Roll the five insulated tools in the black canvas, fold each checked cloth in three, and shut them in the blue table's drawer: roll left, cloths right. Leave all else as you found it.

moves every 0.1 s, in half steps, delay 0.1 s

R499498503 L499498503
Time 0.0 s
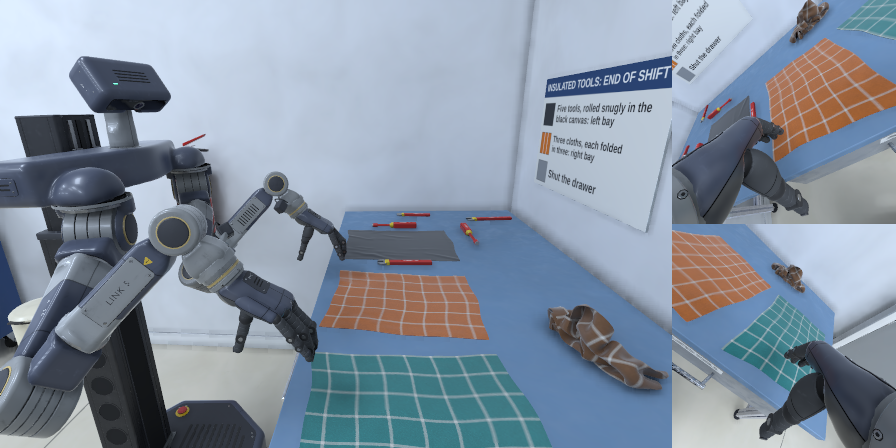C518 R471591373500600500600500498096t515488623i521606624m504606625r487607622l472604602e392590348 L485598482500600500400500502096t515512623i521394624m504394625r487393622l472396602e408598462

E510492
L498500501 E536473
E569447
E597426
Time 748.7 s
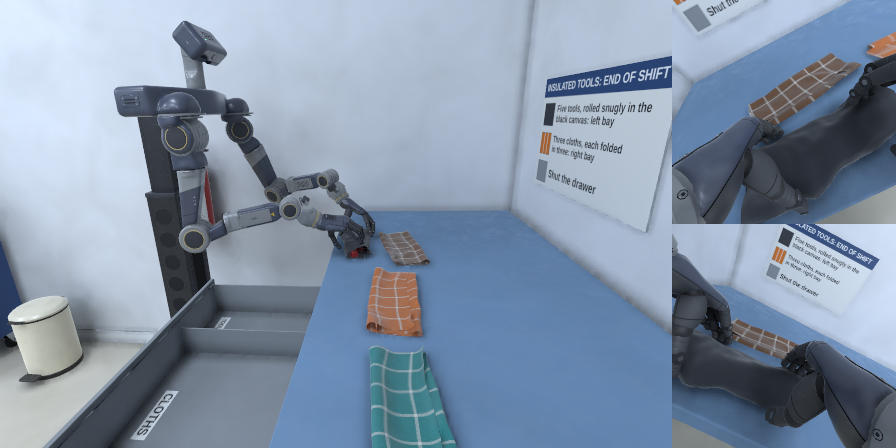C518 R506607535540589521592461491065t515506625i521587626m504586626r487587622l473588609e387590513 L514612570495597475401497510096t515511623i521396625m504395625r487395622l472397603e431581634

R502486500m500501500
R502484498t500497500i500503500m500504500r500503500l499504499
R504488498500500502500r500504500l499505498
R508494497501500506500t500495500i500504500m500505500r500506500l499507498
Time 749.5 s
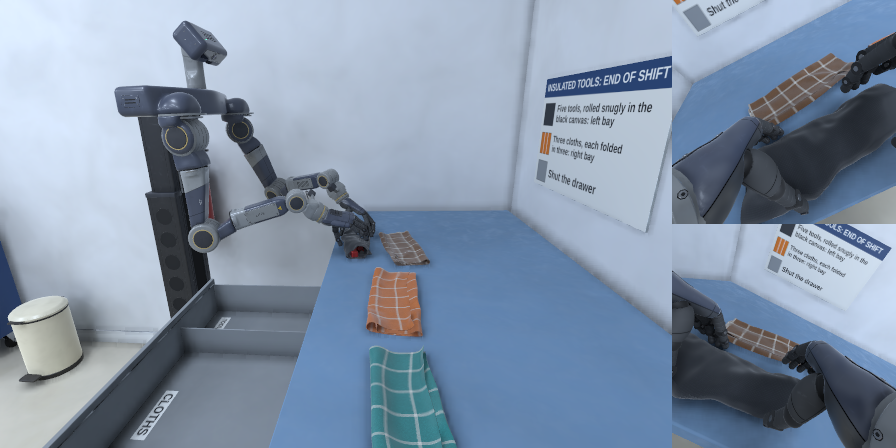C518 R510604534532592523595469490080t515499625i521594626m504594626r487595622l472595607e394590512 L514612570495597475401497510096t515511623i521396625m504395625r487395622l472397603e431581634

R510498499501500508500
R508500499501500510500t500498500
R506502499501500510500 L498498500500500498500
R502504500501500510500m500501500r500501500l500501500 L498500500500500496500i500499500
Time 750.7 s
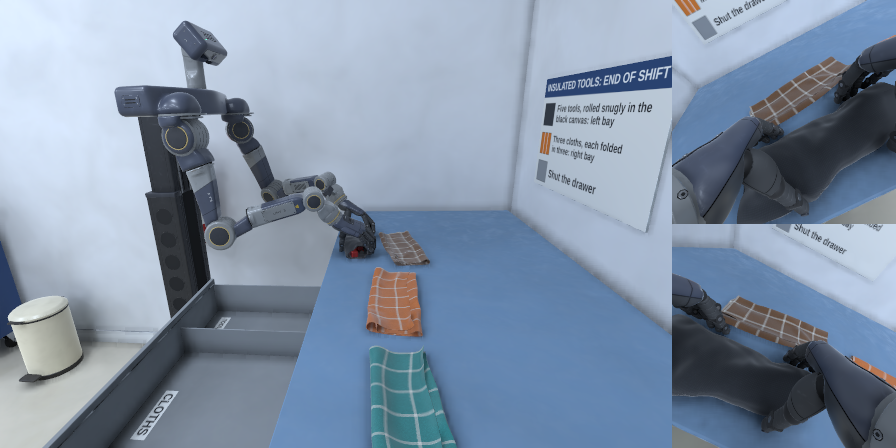C518 R512613534509596525599493490089t515495625i521599626m504599625r487599622l473598606e407588511 L514613569501597474401504511096t515512623i521395625m504394625r487393622l472397603e427583633

R498504500t500498500i500501500m500501500
Rt500497499
hold
hold
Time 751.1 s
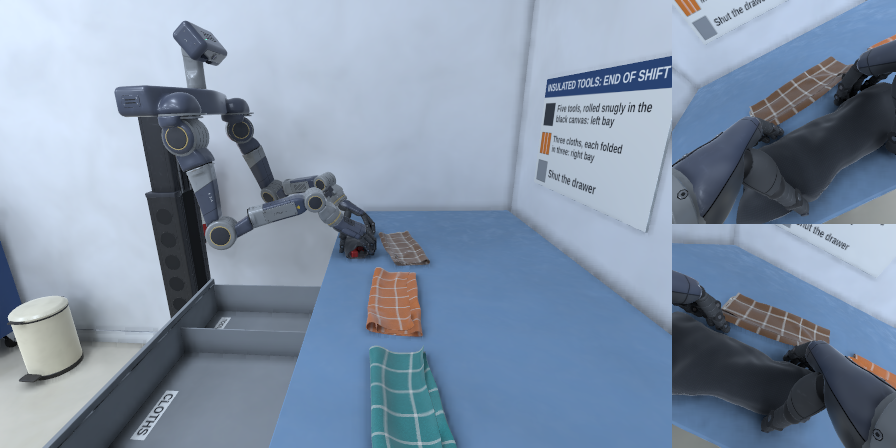C518 R512613534508596525599495490090t515495625i521600626m504600625r487599622l472598606e408587511 L514613569501597474401504511096t515512623i521395625m504394625r487393622l472397603e427583633

Rt500501500m500499500r500495500l500498501 Lt500496501i500502500m500501500r500507500l500503502
Rt500507501i500497500m500497500 Lt500491502i500504501m500502500
Rt500503500i500499500m500499500 Lt500498501i500499500m500502500r500500499l500499499
Rt500507501i500497500m500498500r500502500l500502499 Lr500496500
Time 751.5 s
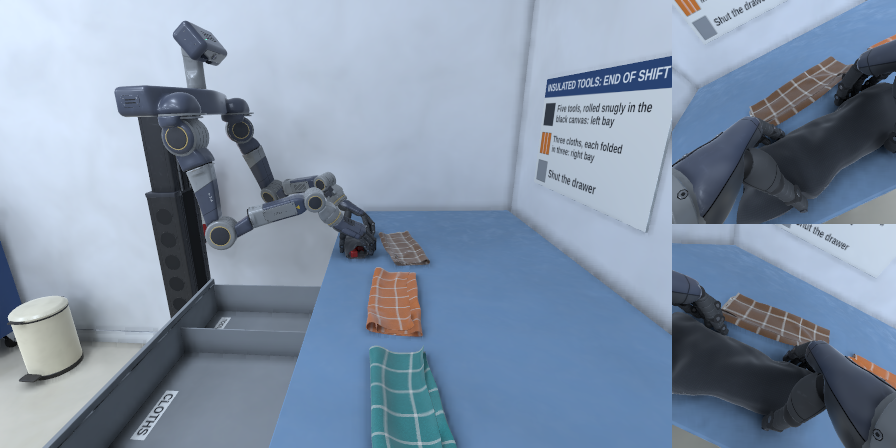C518 R512613534508596525599495490085t515498625i521598626m504598625r487595622l473596607e408587511 L514613569501597474401504511094t515507624i521402626m504395625r487400622l472400605e427583633

Rt500499500i500501500r500499500l500499501 Lt500499501i500496499r500502500l500501501
Rt500505500i500497500m500497500r500497500l500498501 L498500500500500498500t500492502i500501501m500502501
Rt500511501i500495501m500496500 Lt500486503i500505502m500504501
Rt500514501i500493501m500496500 Lt499500500i500499500m500501500r500502500
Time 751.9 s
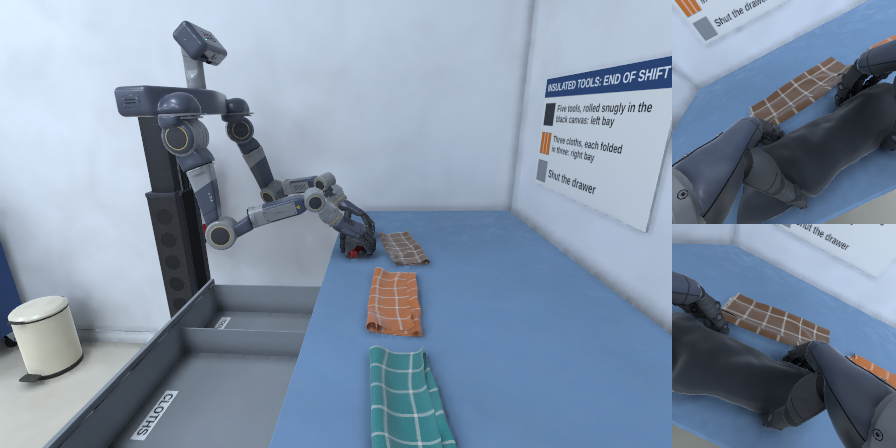C518 R512613534508596525599495490079t515501625i521595626m504595625r487593622l473595607e408587511 L514613569502597474401505511091t515504625i521399626m504397626r487400621l472400605e426583633

Rt500510500i500495500m500496500r500498500l500498501 Lt500497500i500501500m500501499l500501501
Rt500502499i500499499m500498500r500497500l500497501 Lt500491501i500503501m500502500
Rt500503499i500498499m500497500r500496500l500496501 Lt500488502i500504501m500503500
Rt499502500i500497500m500496500r500495500l500495501 Lt500488501i500504501m500503500r500502500
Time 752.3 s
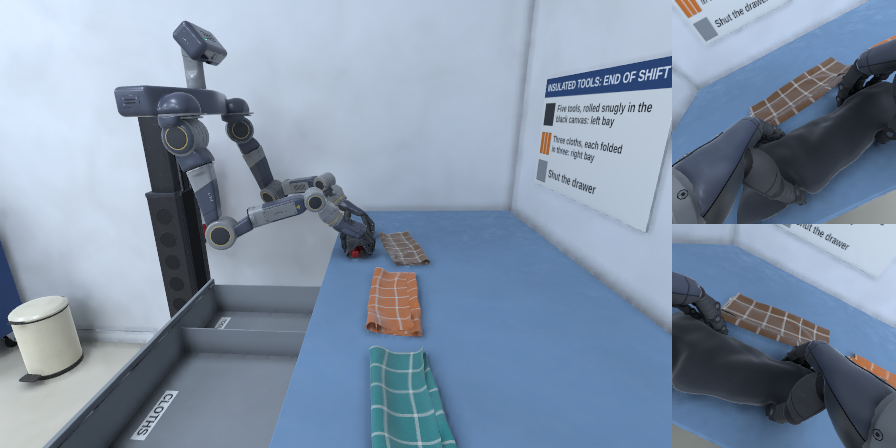C518 R512613534508596525599495490065t516510625i521590626m504591625r487590622l473591608e408587511 L514613569502597474401505511086t515502626i521401626m504400626r487401621l473403606e426583633

Rt499501500i500498500m500497500l500497501
Rt499497500i500501500m501500500r500501500l500501500 Ll500499500
Rt499492499i500503499m500502500r500504500 Li500506501m500502500r500504501
Rt499492499m500503500r500505500l500504499 Lt500489501m500503500l500501500
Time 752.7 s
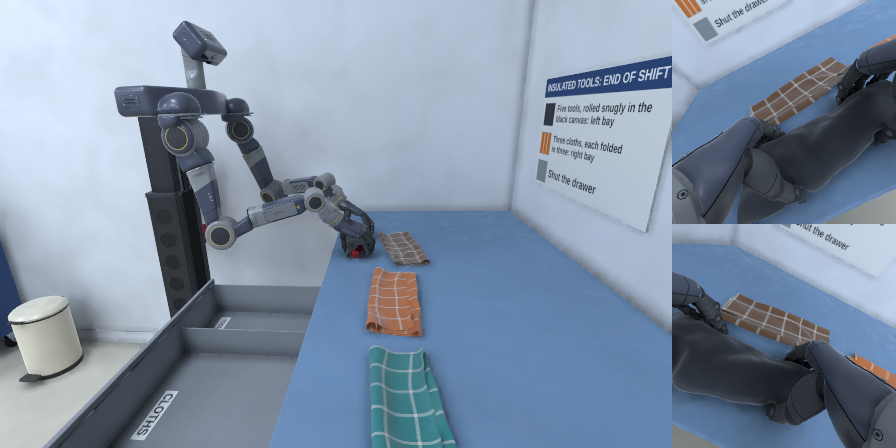C518 R512613534508596525599495490063t515510625i521589626m504589625r487588622l473589609e408587511 L514613569502597474401505511085t516500626i521401626m504401625r487400621l473403606e426584633

Rt500492499i500502500 Li500506501
Lt500488501i500507501m500503500r500504500
Rt500497500
Rt500500501 Lr500504500l500500501
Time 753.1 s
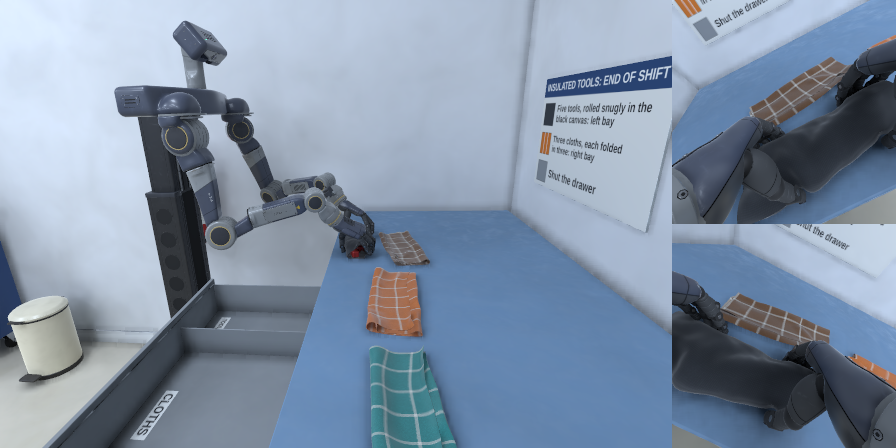C518 R512614534508596525599495490075t515501624i521591625m504591625r487592622l473593608e408587511 L514613569502597474401505511085t516501625i521402626m504401625r488401621l473404606e426584633

Rt500505501i500499500m500499500r500494500l500495501 Lt500487501
Rt500511500i500497500m500498500
Rt501515500i500494500m500496500
Rt500515499i500493500m500496500 L500498500r500504501
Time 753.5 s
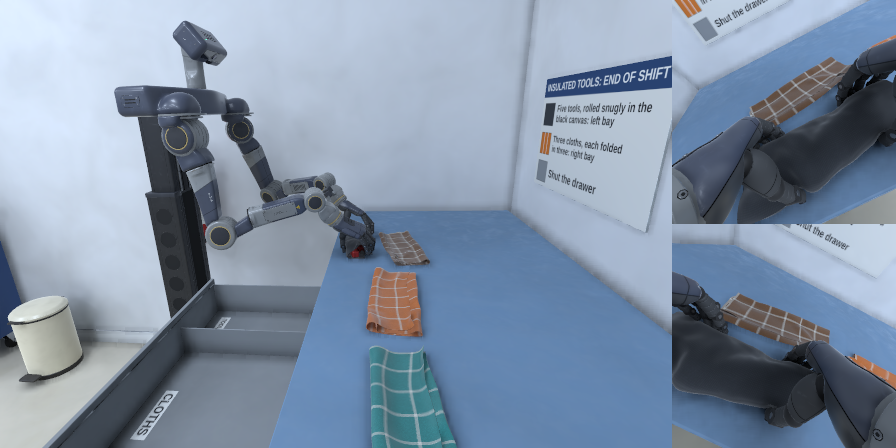C518 R512613534508596525599495490066t515508625i521589625m504590625r487586622l473588609e408587511 L514613569502597474401505511084t516501625i521402626m504402625r488401621l473404606e426584633

Rt500512499i500492500m500494500r500496500l500497500
Rt500507499m500494500r500494500l500494500 Li500507501m500503501
Rt500503500m500495500r500494500l499496500
Rt500499500i500499500m500498500r500498500 Lm500503500
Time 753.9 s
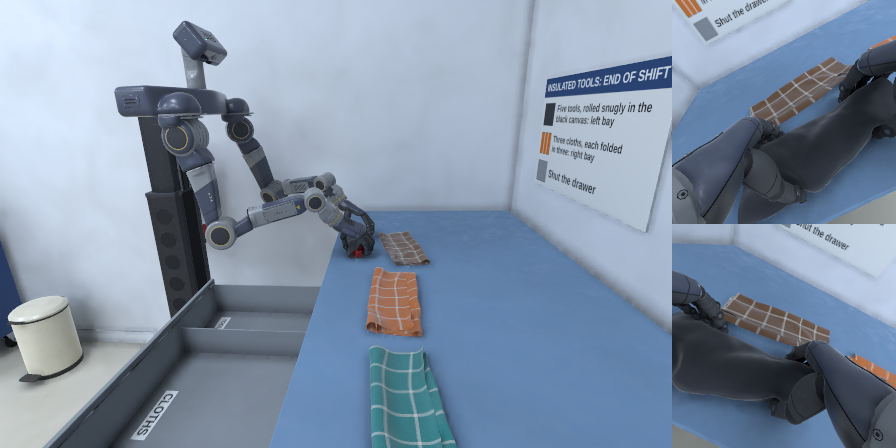C518 R512613534508596525599495490049t515519624i521582626m504584625r487581622l473583609e408587511 L514613569502597474401505510084t516500625i520402626m504402626r488402621l473404607e426583633

Rt500494500i500501500m500501500r500503500l500502500
Rt500491500i500503500m500502500r500505500l500504500
Ri500503500
hold
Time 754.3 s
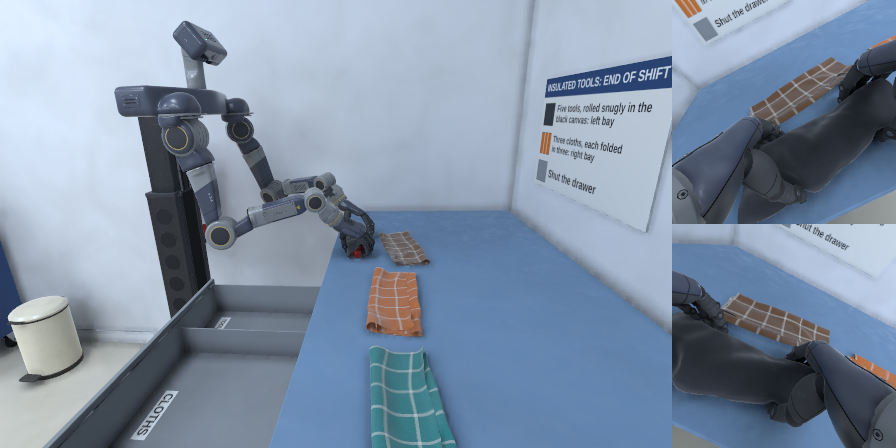C518 R512613534508596525599495490057t515512624i521583626m504584625r487584622l472586609e408587511 L514613569502597474401505511084t516501625i520402626m504402625r488402621l473404607e426583633

Rl500501500
hold
Rt500501500r500498500l500498500
Rt500506500i500498500m500499500r500495500l500494500
Rt501511500i500496500m500497500
Rt501514499i500493500m500496500r500497500
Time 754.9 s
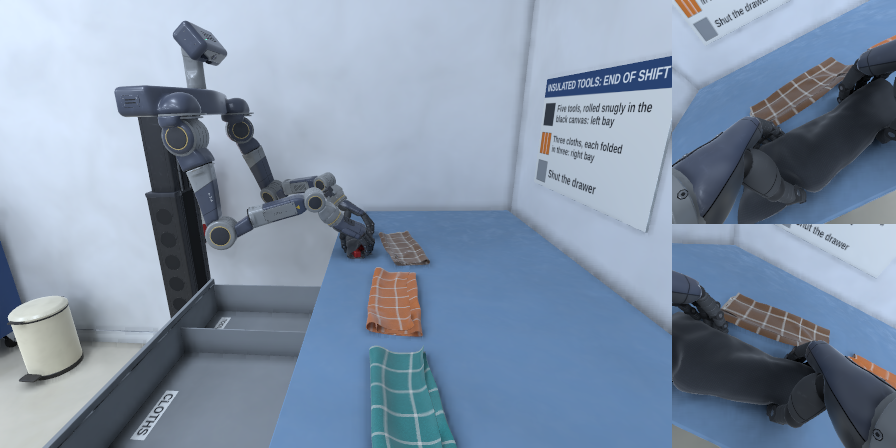C518 R512613534508596525599495490056t515513624i521583626m504584625r487581622l472582609e408587511 L514613569502597474401505511084t516501625i520402626m504402625r488402621l473404607e426583633

Rt501514498i500492499m500495499r500497500l500498500
Rt501512498i500492499m500494499r500495500l500496500
Rt501510498i500492499m500494499r500495500l500495500
R496498500t501511498m500494499
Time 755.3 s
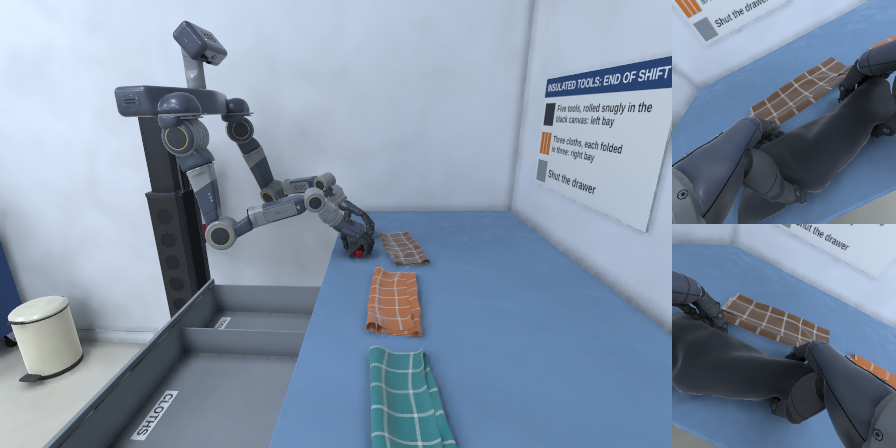C518 R512613534508596525599495490045t515521624i521579625m504581625r487577622l472578609e408587511 L514613569502597474401505511084t516501625i520402626m504402625r488402622l473404607e426583633

Ri500492499m500494499r500497500l500498500 Lr500504500
Rt501512498l500498500 Lr500502500
R498500500m500494500
Ri500492500r500499500 Lr500503501
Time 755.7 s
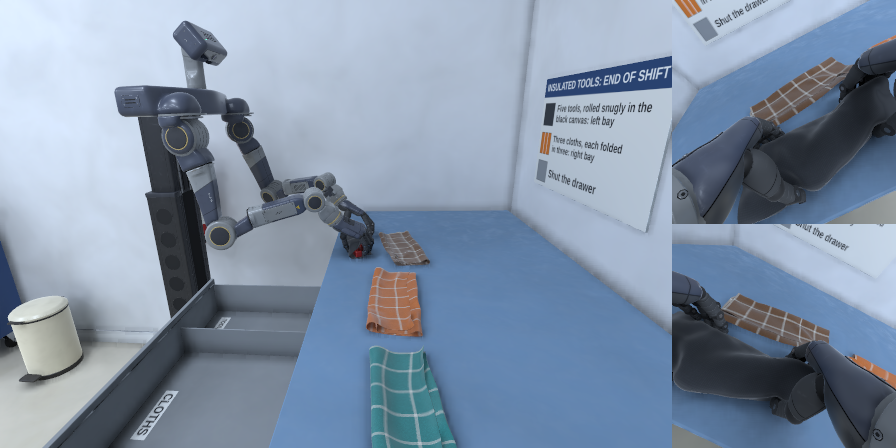C518 R512613534508596525599494490043t514521624i521578625m504579625r487574622l472576609e407587511 L514613569502597474401505511084t516501625i520402626m504402625r488402621l473404607e426583633

Rt502513498l500498500
Rm500494499r500498500
Ri499492499l500498500 Lr500502500
Rt502514498i499491499m500494499l500498500
Rt502515497m500494499r500498499
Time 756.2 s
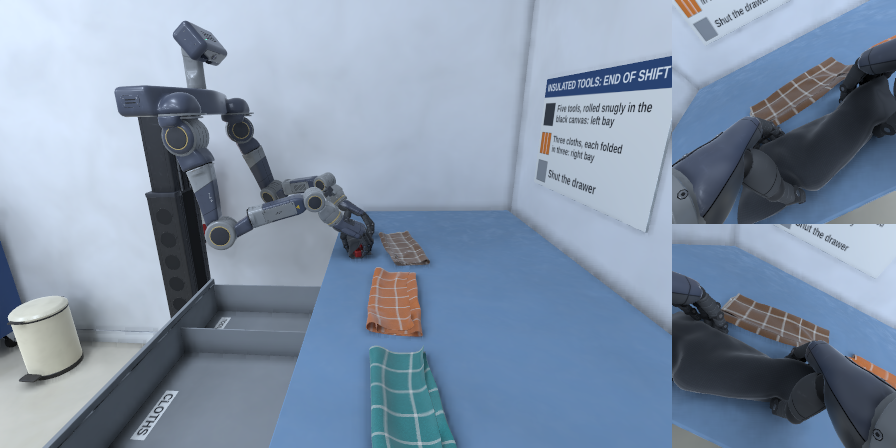C518 R512613534508596525599494490043t514520624i521577625m504578626r487572622l472574609e408587511 L514613569502597474401505511084t515501625i520402626m504402625r488401621l473404607e426583633

Rm500494499l500498500
Rm500494499
Rr500499500
Ri500491499 L498498498
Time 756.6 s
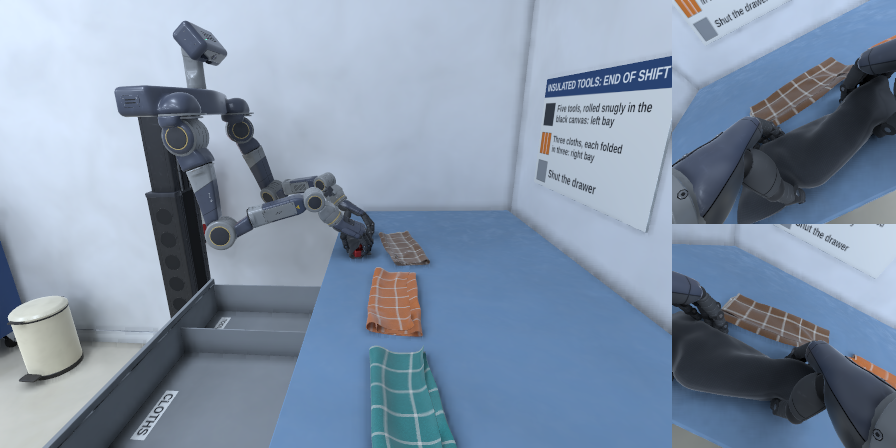C518 R512613534508596525599494490042t513520624i521576626m504577626r487571621l472573609e408587511 L514613569502597474401505511084t515500625i520402626m504401625r488401621l473404607e426583633

hold
hold
hold
R498498500 L498496498
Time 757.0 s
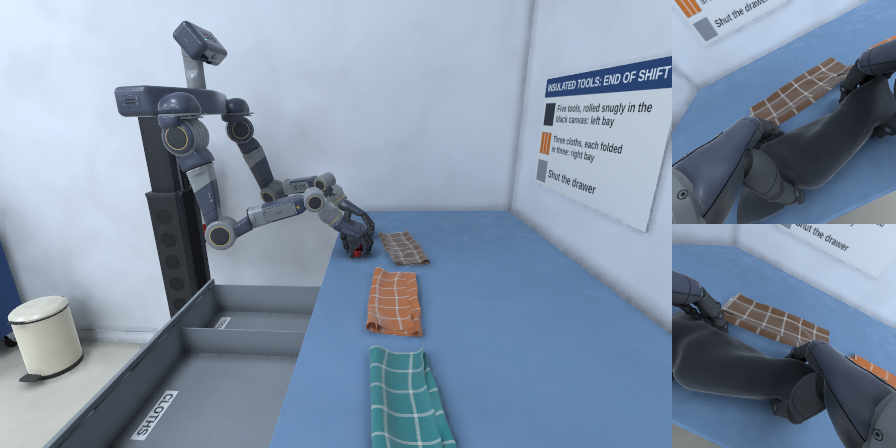C518 R512613534508596525599494490042t512520624i521576626m504577626r488571621l472573609e407587511 L514613569502597474401505511084t515500625i520402626m504401625r488401621l473404607e426583633

R498494500 L498492498
R498492500 L498490500
R498488502t504516497 L498490500
R498486502 L498488500
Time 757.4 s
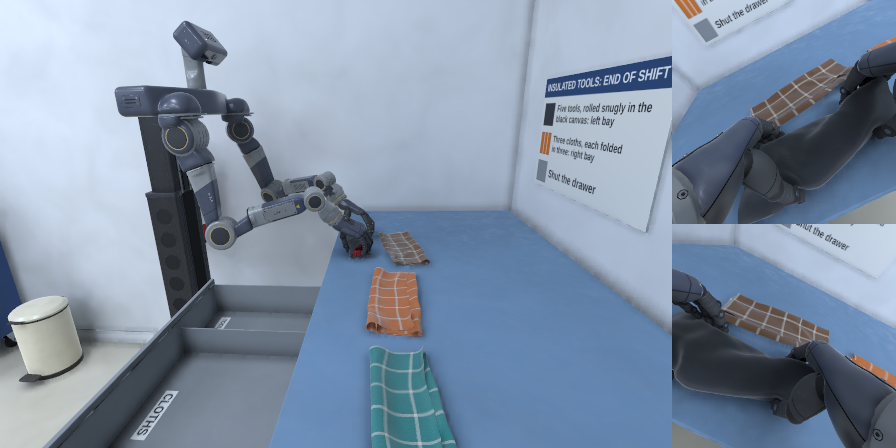C518 R512613534507596525599495490042t512520624i521576626m504577626r488570621l472573609e408587511 L514612569502597474401505511083t515500625i521402626m504401625r488401621l473404607e427583633

R500484500m500494499l500499500 L498486500
R500484500 L498488500l500501501
R500486498r500499500 L498490500t500491500i500505500m500503500r500503500
R500486498t503516497i499493499m500494499l500498500 L498490500m500503500
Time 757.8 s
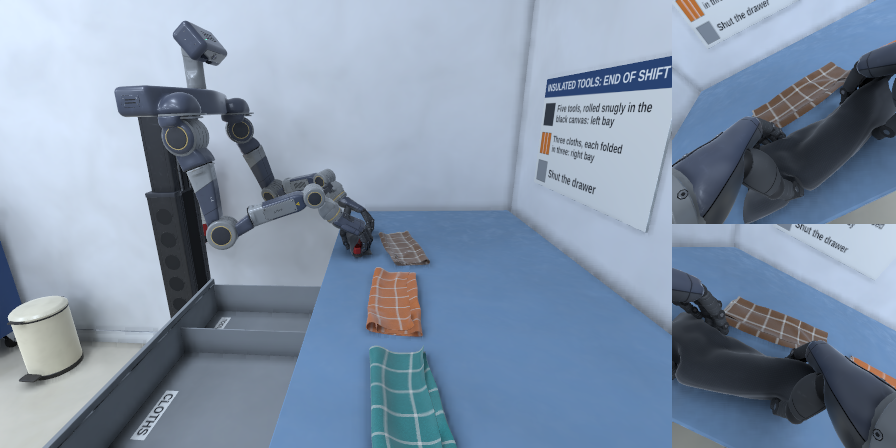C518 R512610534507596525599495490039t513520624i521573625m504576626r488570621l472573609e408587511 L514610569502597474401505511074t515493626i521406626m504403625r488403621l473404607e428583633

R500486498t502513498i499494499r500498500l500497500 L498490500t500493499i500504500m500504500l500501500
R498486500 L498488500t500494499i500504500m500505500r500503500l499502501e509496507
R498488500t502512498r500497500l500496500 L498488500t500494499i500505500m500506500l499502501e509496507
R498490500t502511498i500496499l501499500 L498492500t500493499i500507500m500508500r500503500l499504501e504498504
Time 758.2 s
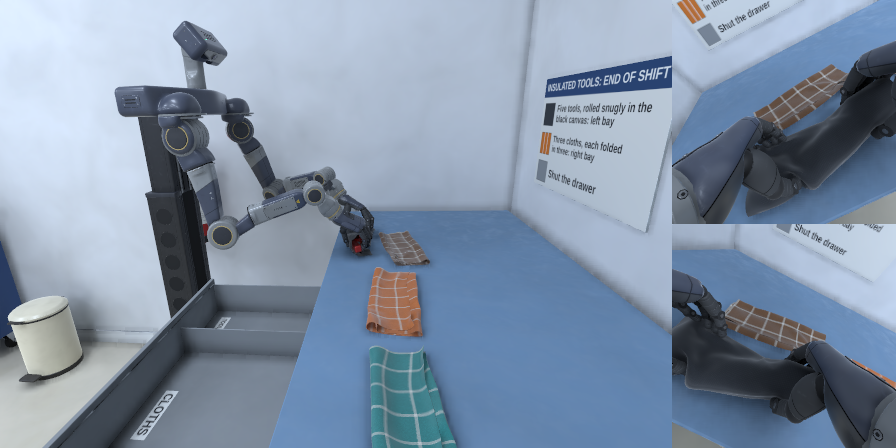C518 R512608534507596525599495490035t514521624i521572625m504571625r487570622l472573609e409587511 L514607569502597474401505511061t516485625i521412626m504408625r488406621l473409609e429582634

R498492500t501508499i500497500r500497500l501499500 L498494500t500492498i500508499m500508500r500503500l500506501e504498502
R498494500t501506499i500498500m500501500 L498494500500500498500t500492499i500508499m500508500l500507500e502498502
Rt501501500i500501500 Lt499499500i500500499r500507500
Rr500497499 Li500505500m500511500r500513500l500509500
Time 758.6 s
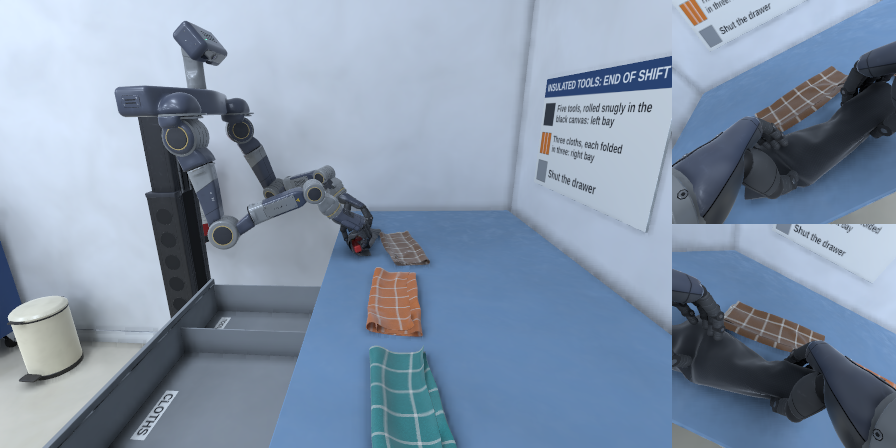C518 R512607534508596525599495490033t514523624i521571625m504571625r487569622l473572609e410587511 L514606569503597474401506511042t516476624i521421625m504417625r488409621l473417609e429582634

Lm500505500r500512500l500504500
Rt500502500i500499500 Lm500505500r500512500l500504500
Li500501500m500501500r500507500l500505500
L498498500t501494499i500503499m500502499r500506500
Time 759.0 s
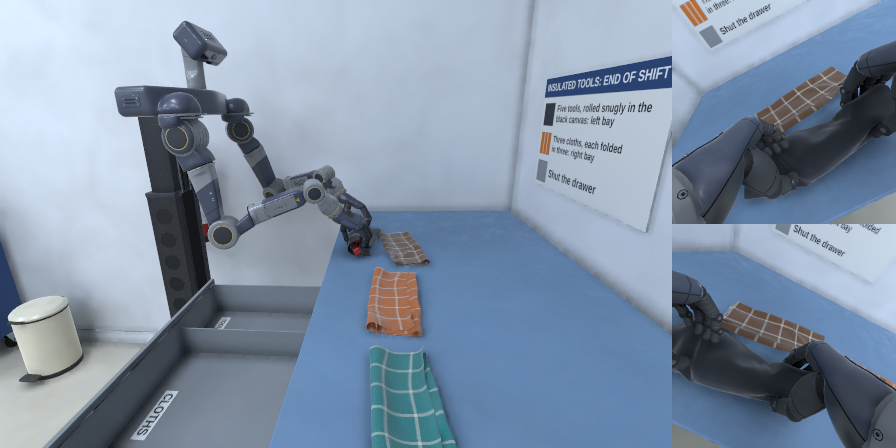C518 R512607534508596525599495490034t515523625i521573625m504571625r487567621l473572609e410587511 L514606569503597474401506511039t515479624i520425625m504425625r488425621l472423609e429582634

Lt500501500i501501500m501500500r500501500l500501500
Lt500497500i500503500m500502500
Lt500502500i500499500m500499500
Lt500502500i500501500m500502500
hold
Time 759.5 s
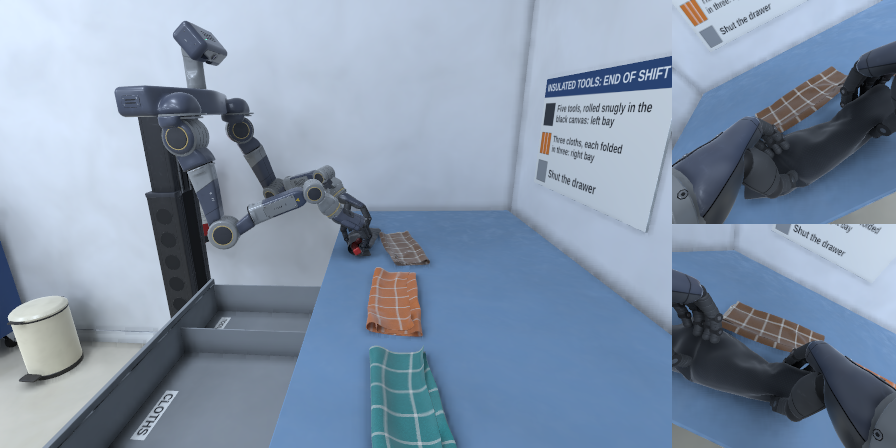C518 R512607534508596525599495490034t515523625i521573625m504571625r487567621l473572609e410587511 L514606569503597474401506511035t515477624i521427625m504426625r488427621l472426609e429582634

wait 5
Lt500501500i500499500m500499500r500499500l500499500
hold
R498500500 Lt500503500i500497500m500497500r500497500l500497500
Rt500501500r500502500l500501500
R498502500t500500499i500498500r500504500 Lt500504500i500496500m500496500r500496500l500496500
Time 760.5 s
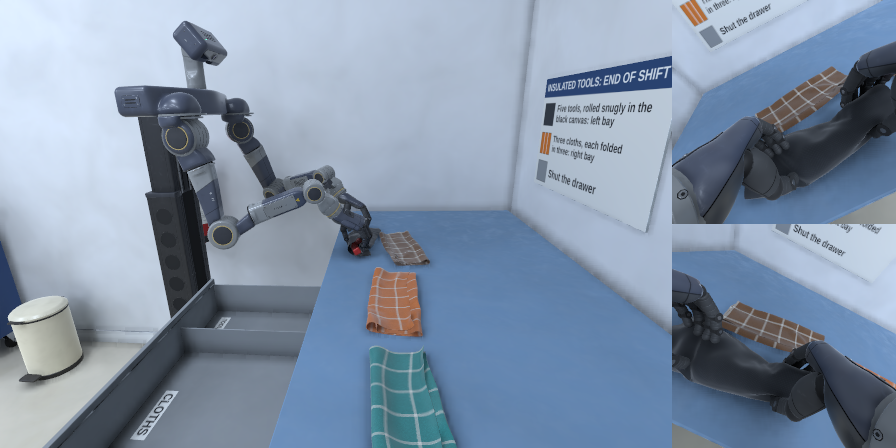C518 R512607534508596525599495490034t515523625i521573625m504571625r487567621l473572609e410587511 L514606569503597474401506511038t515480624i521426625m504426625r488426621l472424609e429582634

R498502500t500499500r500504500
R498502500t500500499i500498500m500499501 Lt500505500i500495500m500495500r500495500l500495500
R498502500t500501500i500498500 L500498500
R498504500t500502500m501500500r500496500l500496500 Lt500505500i500495500m500495500r500495500l500495500
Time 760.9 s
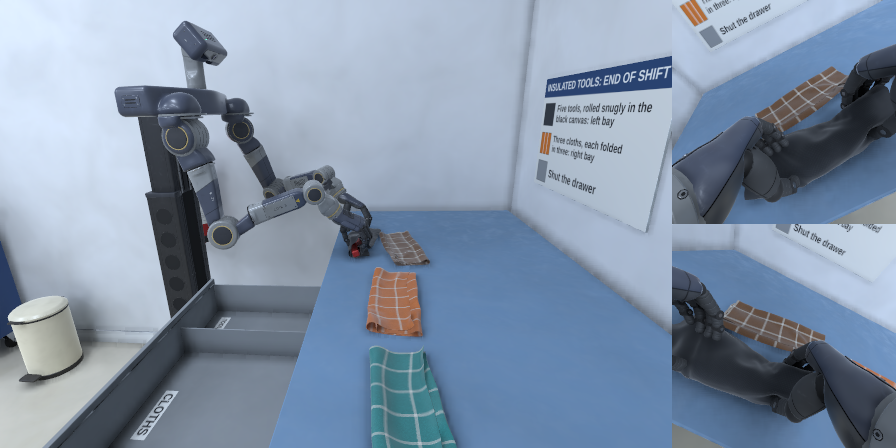C518 R512607534508596525599495490034t515523624i521571626m504571625r487571621l473572609e409587511 L514606569503597474401506511047t515484624i521422625m504422625r488421621l472419610e429582634

R498504500t501507499i500496499m500499499r500495500l500495500
R498504500t501511498i500494499m500497499 L498496500t500505500i500495500m500495500r500495500l501498500
R498506500t500509498r500498500 L500496502l500497500
R498508498t500509498 Lt501506500i500495500m500495500r500495500l500497500
